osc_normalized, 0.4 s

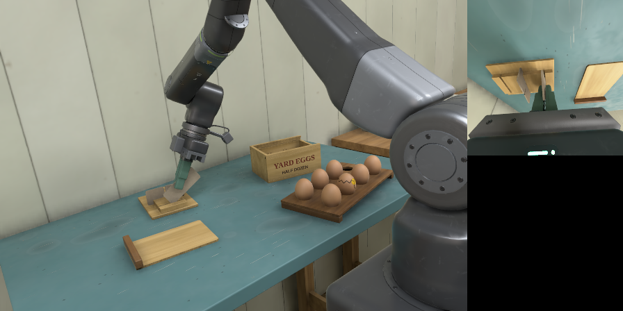R 679 76 64, 7 45 -89, -99 17 1, 2. Base. Camera -143 459 405, 79 -53 -30, -59 -80 -11

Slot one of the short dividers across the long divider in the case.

[0.025, 0.108, 0.026, -0.700, 0.113, 0.001, 1.00, 0.000, 0.000, 0.000]
